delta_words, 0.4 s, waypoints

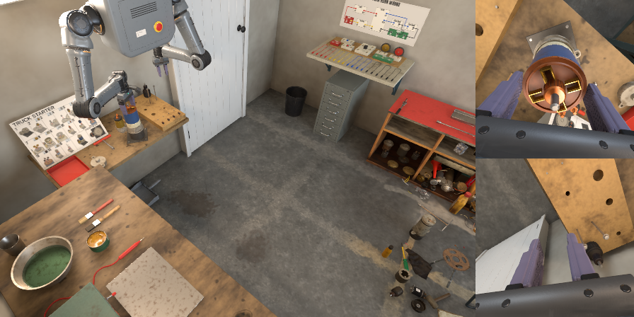R -484 989 1747, 0 100 0, -87 0 -50, 35. L -642 1044 1435, 0 100 0, -25 0 -97, 85. Base. Camera 1266, 1 72 70, 100 -1 0

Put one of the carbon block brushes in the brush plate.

R left 1 tipaway 0 L up 3 open 9 B500500500
